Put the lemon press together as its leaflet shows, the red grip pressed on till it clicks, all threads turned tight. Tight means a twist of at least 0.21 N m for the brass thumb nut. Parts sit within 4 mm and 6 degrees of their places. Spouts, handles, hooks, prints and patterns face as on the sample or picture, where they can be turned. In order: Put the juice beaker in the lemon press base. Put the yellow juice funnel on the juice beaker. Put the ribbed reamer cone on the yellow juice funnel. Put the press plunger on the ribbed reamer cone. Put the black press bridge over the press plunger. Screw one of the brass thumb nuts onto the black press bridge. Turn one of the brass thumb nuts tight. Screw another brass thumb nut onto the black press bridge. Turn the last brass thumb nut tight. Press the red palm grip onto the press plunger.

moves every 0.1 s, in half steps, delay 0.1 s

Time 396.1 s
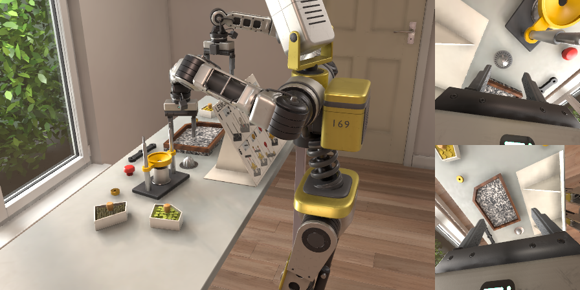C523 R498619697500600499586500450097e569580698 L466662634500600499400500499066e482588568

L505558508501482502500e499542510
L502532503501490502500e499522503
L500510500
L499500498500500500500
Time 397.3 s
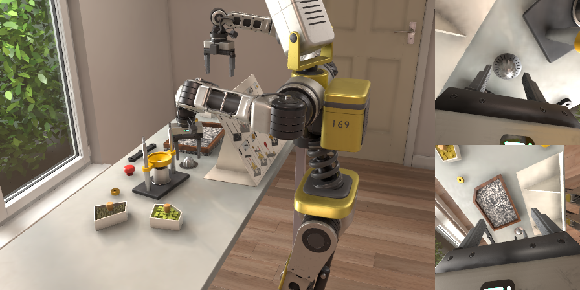C523 R498619697500600500586500450097e569580698 L468683636500600500401500487066e482603570

L500514500
hold
hold
L500500500500498500465
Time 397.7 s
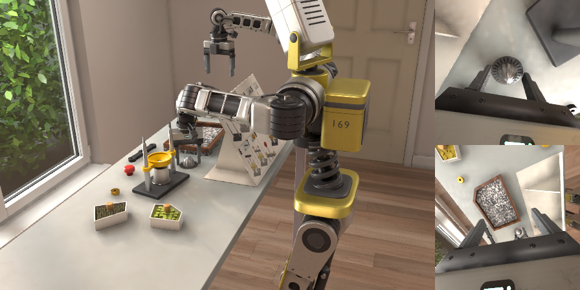C523 R498619697500600500586500450097e569580698 L468685636500600500401500487066e483604571

hold
L500500500500500500500
hold
hold
hold
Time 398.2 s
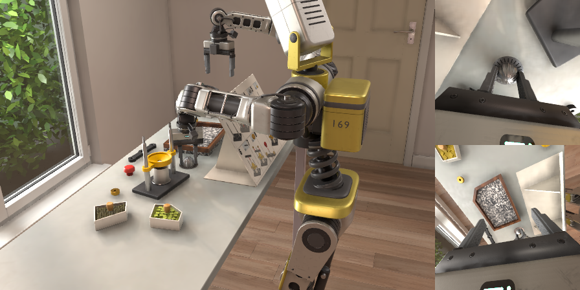C523 R498619697500600500586500450097e569580698 L468685636500600500401500487041e483604571

L498472501
L496442500
L484418498
L472408494
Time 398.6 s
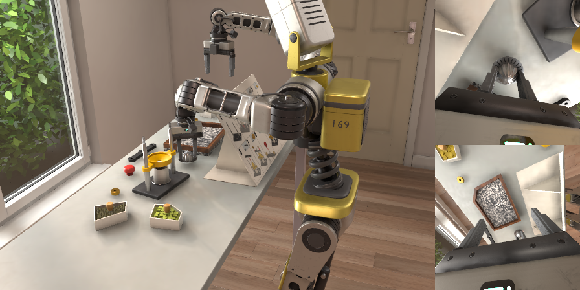C523 R498619697500600499586500450097e569580698 L467675636499600500401499487041e481598569

L459406491499498498500
L449410488
L446416483500498500500
L444418476
